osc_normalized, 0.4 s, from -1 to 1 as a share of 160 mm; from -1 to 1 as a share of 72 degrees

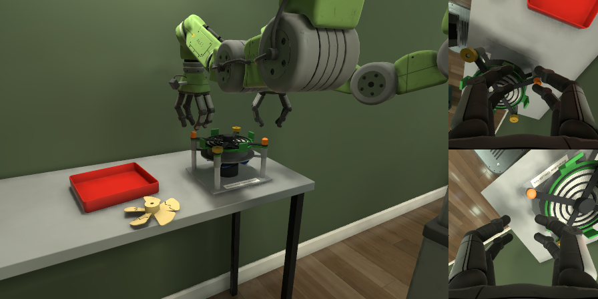R 472 -99 1000, 0 0 -100, 60 80 0, 40, tips 18 -28 147, 18 27 146, -18 28 147, -18 -27 147. L 571 118 1000, 1 0 -100, 95 31 1, 34, tips 18 26 147, 18 -24 146, -18 -25 147, -18 25 147. Base. Camera -171 519 1205, 78 -54 -32, -56 -83 2

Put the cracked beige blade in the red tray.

[0.079, -0.502, -0.044, 0.000, 0.000, 0.000, 0.37, 0.000, 0.007, -0.001, 0.000, 0.000, 0.000, 0.000, 0.000, 0.000, 0.000, 0.000, 0.000, -0.310, 0.459, -0.026, 0.000, 0.000, 0.000, 0.46, 0.000, 0.000, 0.000, 0.000, 0.000, 0.000, 0.000, 0.000, 0.000, 0.000, 0.000, 0.000, -0.003, -0.001, 0.000]
